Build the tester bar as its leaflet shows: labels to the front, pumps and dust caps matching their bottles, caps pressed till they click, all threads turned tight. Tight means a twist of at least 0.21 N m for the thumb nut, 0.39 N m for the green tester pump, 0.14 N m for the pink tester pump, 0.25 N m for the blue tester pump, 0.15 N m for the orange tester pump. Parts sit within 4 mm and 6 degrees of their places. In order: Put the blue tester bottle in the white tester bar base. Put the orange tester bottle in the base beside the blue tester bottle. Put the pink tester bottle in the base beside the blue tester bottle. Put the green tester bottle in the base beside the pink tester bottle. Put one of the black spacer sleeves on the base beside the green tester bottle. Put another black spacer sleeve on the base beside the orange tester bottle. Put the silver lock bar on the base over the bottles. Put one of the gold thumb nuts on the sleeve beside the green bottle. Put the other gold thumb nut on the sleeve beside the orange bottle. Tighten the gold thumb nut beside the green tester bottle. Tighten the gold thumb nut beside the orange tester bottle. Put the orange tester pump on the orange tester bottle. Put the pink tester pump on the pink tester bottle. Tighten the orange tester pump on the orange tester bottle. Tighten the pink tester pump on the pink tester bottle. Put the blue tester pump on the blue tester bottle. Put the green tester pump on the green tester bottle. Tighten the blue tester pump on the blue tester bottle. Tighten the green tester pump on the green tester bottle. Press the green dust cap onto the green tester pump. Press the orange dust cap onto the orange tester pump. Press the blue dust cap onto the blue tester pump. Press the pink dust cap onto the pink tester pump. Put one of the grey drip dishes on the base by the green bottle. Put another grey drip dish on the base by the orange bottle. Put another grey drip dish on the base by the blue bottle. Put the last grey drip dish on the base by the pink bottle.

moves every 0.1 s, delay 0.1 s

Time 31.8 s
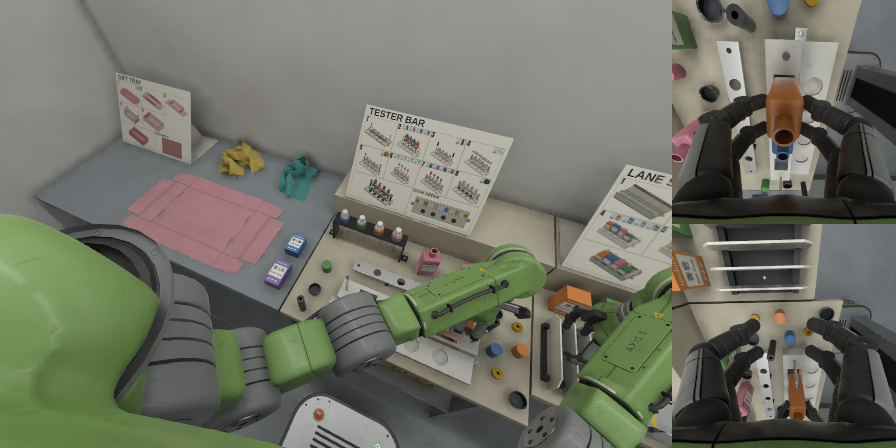C552 R634664292500600500458500409051t518466646i518533646m482534646r482466646e574617244 L579676310499600500458500409033t518525645i518476646m482476646r482525645e507609282

L499501499
hold
hold
hold
hold
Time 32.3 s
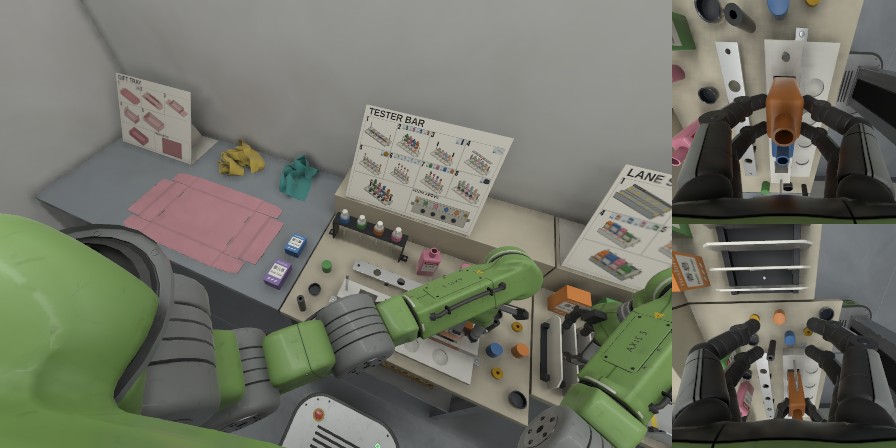C552 R634664292500600500458500409051t518466646i518533646m482534646r482466646e574617244 L579677310500600500458500409033t518525645i518476646m482476646r482525645e506610282

R498499500 L498499500
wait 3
L499503499
L499508499
L499513500
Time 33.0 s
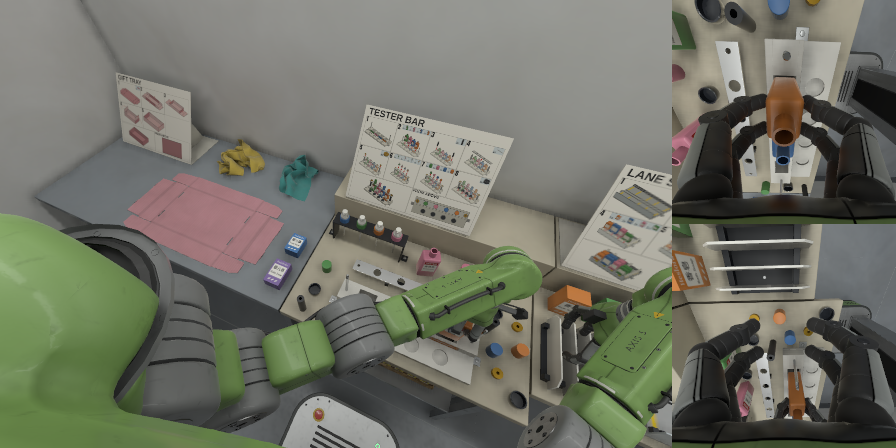C552 R633664292500600500458500409051t518466646i518533646m482534646r482466646e574617244 L579678310500600500458500409033t518525645i518476646m482476646r482525645e506610282

L499515500
L498516499
L499514499
hold
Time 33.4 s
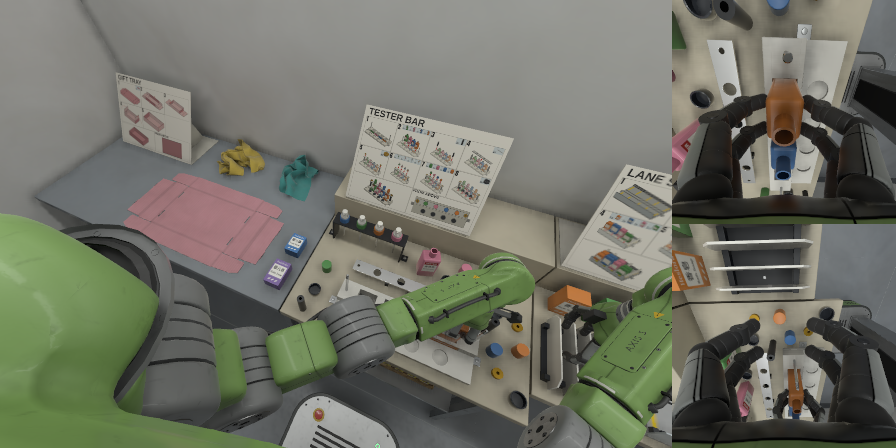C552 R633664292500600500458500409051t518466646i518533646m482534646r482466646e574617244 L579684310500600500458500409033t518525645i518476646m482476646r482525645e507612282

L499502500
hold
L499499499
hold
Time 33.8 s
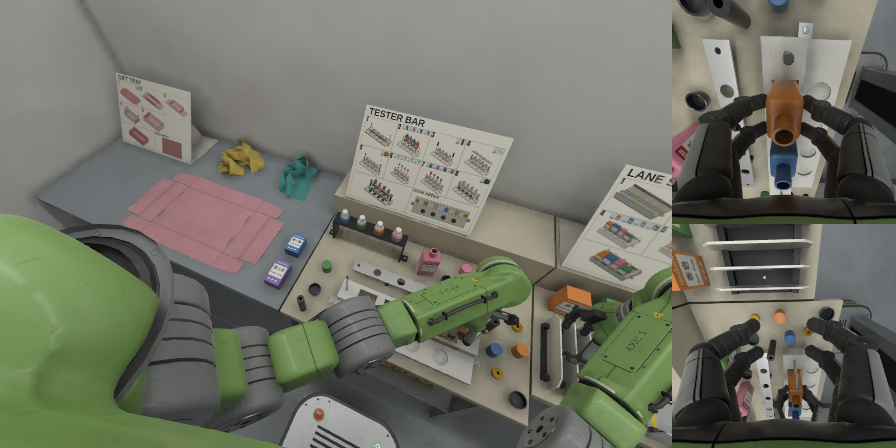C552 R633664292500600500458500409051t518466646i518533646m482534646r482466646e574617244 L579686310500600500458500409033t518525645i518476646m482476646r482525645e507613283

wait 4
Rt500499500i500502500m500501500r500499500 L499499498t500485495i500524491m500524491r500476492
L499500498t500501500i500501500m500501500r500499500
L499500499i500499500m500499500r500501500
R497499501 Lt500501500i500499500m500499500r500501500
R490500509500499500500r500499501 Lt500501500i500499500m500499500r500501500
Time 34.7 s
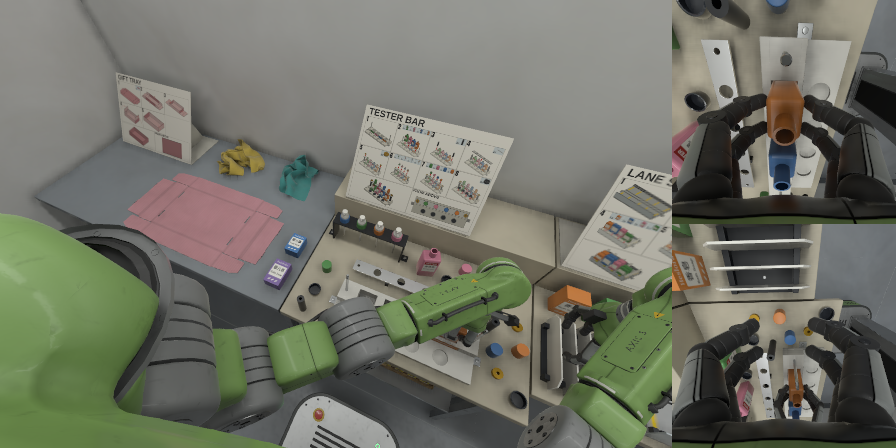C552 R634664292500600500458500409053t518466646i518535646m482534646r482466646e574617244 L579686310500600500458500409037t518527646i518474646m482474646r482527646e507613282

R481502519500498500500 L499497500t500502500i500498500m500498500r500501500
R471503531500497500500 L498487500t500506500i500493500m500493500r500506500
R464504540500496500500 L494475502500501500500i500493500r500507500
R460505546500496500500 L481465508500506500500r500505500
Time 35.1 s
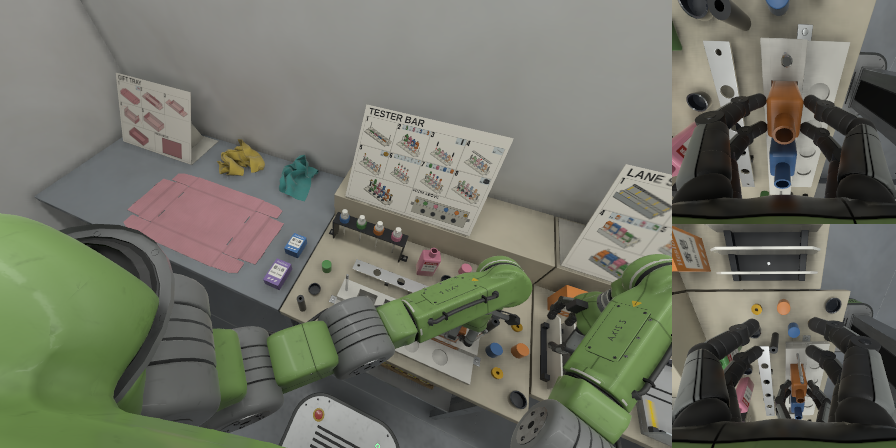C552 R627666300500600500460500408053t518465646i518535646m482534646r482464647e572617247 L579684310500600500458500409042t518530646i518471646m482471646r482529646e506612283

R457506547501496500500 L468462515500512500500t500501500
R457505547501495500500 L455471522500517501500t500500501
R457505546501495500500 L447483526500520501500t500500501
R458506547501496500500 L443492528500522501500
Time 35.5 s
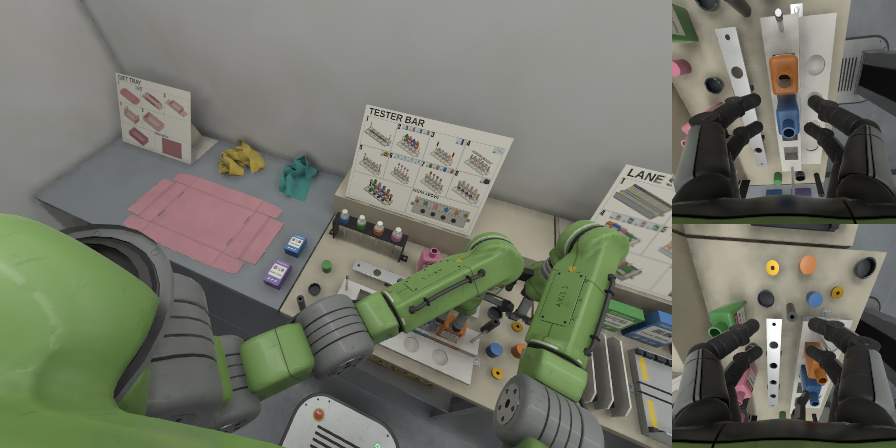C552 R611668319500600499466499406054t518465646i518535646m482534646r482464647e569618255 L568671316501600501445501416051t518534646i518466646m482466646r482534646e497610282

R458506547501496500500e496499517 L442495529500523502500e468511500
R458506548501496501500 L441497529500523502500
R458505548501496501500 L442498529500522502500
R460504547501496500500 L443497529500522501500
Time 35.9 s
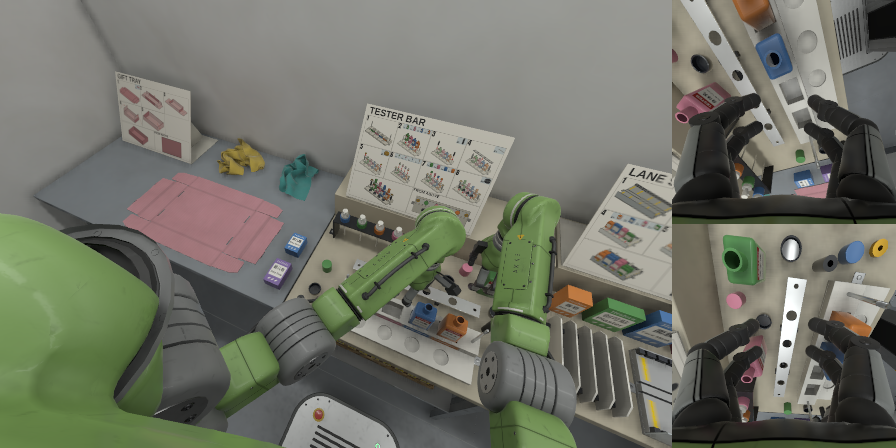C552 R594670339500600499472499404054t518465646i518535646m482534646r482465647e567616268 L545667328501600501422501438051t518534647i518466646m482466646r482534646e483614282

R461505543501496500500 L442497528500523501500
R467504536502496500500 L442497528500523501500
R475502527502497500500 L442497528500522502500
R486501516 L442497528500522502500
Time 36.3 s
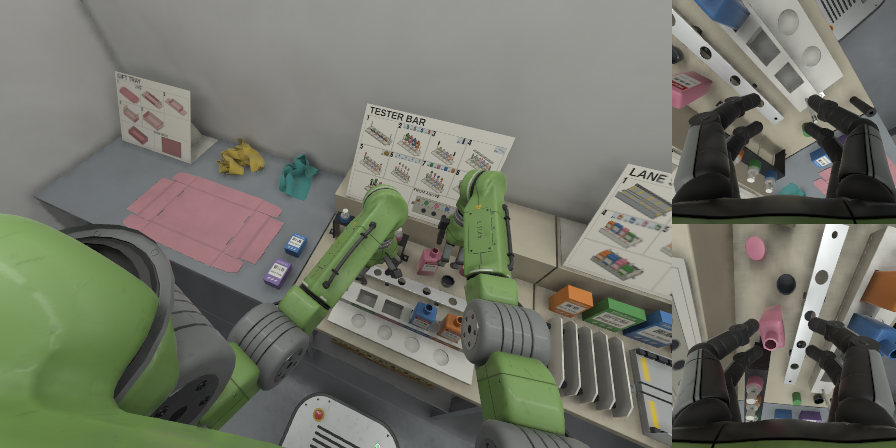C552 R579673357500600499478499403054t518465646i518535646m482534646r482465647e562611282 L522666340502600500406502466051t518534647i518466646m482466646r482534646e473616280

R495500506 L442497528501523502500
L442497528501523501500
L444497527501522501500
L445497527500522501500
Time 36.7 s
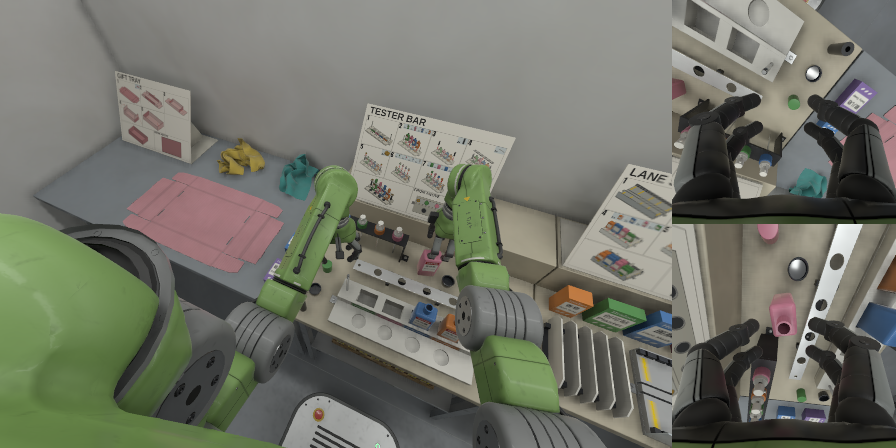C552 R575673362500600500479500402054t518465646i518535646m482534646r482465647e561609286 L499664352501600500400501498051t518534647i518466646m482466646r482534646e468618283

L448497525500520502500
L459497520501516501500
L472498513501511501500
L486499505
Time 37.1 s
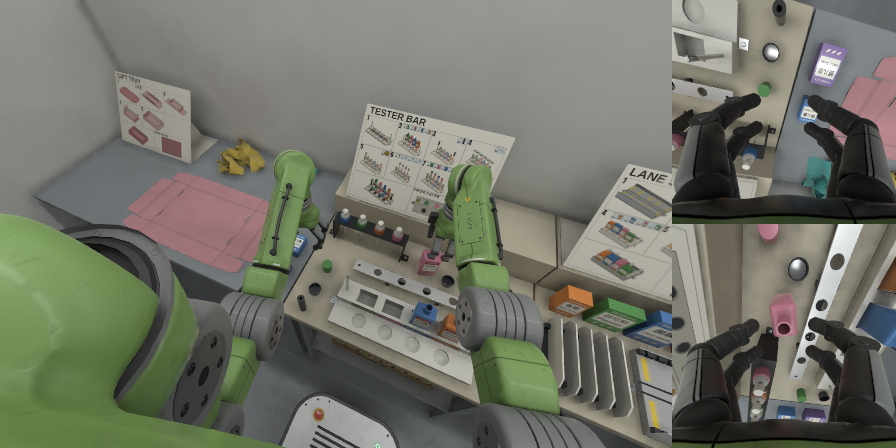C552 R575673362500600500479500402054t518465646i518535646m482534646r482465647e561609286 L479663363501600500403501525051t518534647i518466646m482466646r482534646e465619289

L495499500
hold
hold
hold
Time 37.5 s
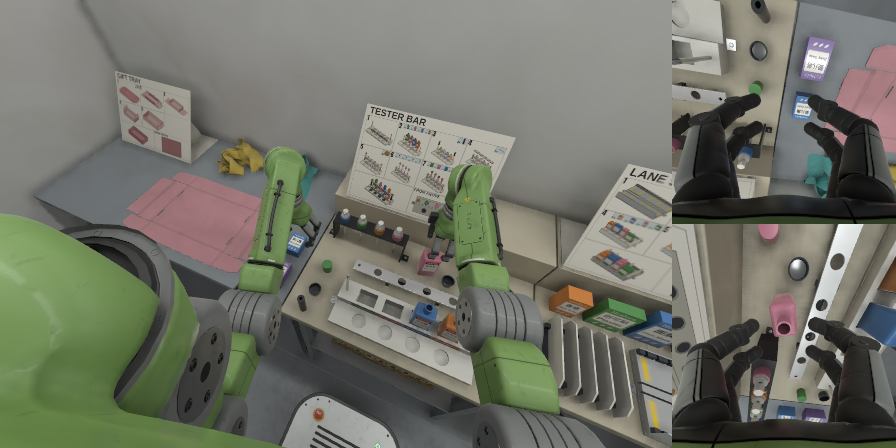C552 R575673362500600500479500402054t518465646i518535646m482534646r482465647e561609286 L475663365500600500404500530051t518534647i518466646m482466646r482534646e464619290

L500499499500501500500
R501499499
R502499498 L500499499
hold
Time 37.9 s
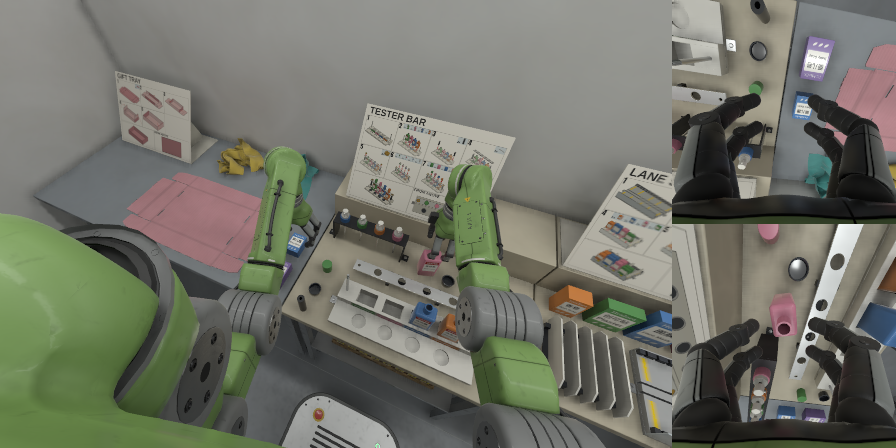C552 R575673362500600500479500402054t518465646i518535646m482534646r482465647e561609286 L475663365500600500405500530051t518534647i518466646m482466646r482534646e464619290

hold
hold
R501506498500495500500
R501514498500492500500
